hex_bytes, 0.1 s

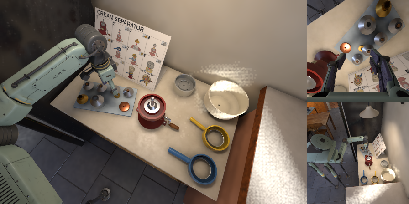R -170 540 341, 0 100 -1, -58 1 81, 68. Base. Camera 690, 4 90 44, 100 -4 0

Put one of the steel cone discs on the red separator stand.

7168148958017F985C6FE800800800
